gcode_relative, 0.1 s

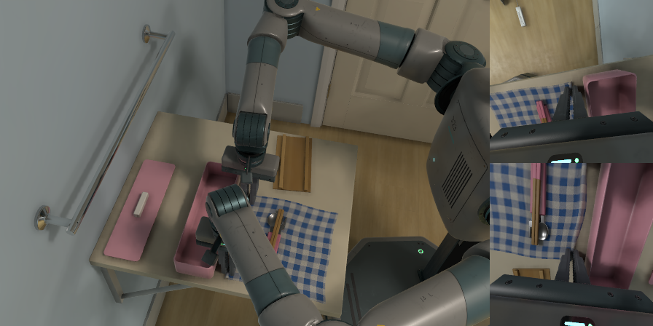R 563 -73 14, 0 0 -100, 96 -29 0, 8. L 618 123 14, 0 0 -100, 96 -29 0, 8. Base. Camera 616 648 1057, -3 -62 -78, -100 3 2

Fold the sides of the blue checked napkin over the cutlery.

T1 G91 G1 X-7.6 Y2.2 Z8.5 A0.0 B-0.3 C0.0 S2.6
T2 G91 G1 X-9.8 Y2.7 Z8.6 A0.0 B0.0 C0.0 S8.5
